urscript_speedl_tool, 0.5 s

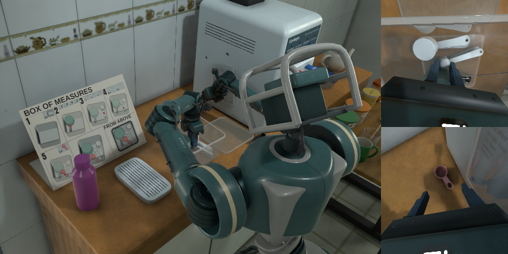R 134 875 1399, -30 83 48, 85 0 53, 80. L 69 914 1141, 9 100 3, 45 -2 -89, 25. Base. Camera 956, 4 59 80, 100 -6 0

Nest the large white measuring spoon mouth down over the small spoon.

speedl(in_tool([0.000, 0.000, 0.000, 0.00, 0.00, 0.00]), a=5) # right
rq_move(70) # right
speedl(in_tool([-0.002, 0.000, 0.016, 0.00, 0.00, 0.00]), a=5) # left
rq_move(219) # left
set_base([0.000, 0.000, 0.000])
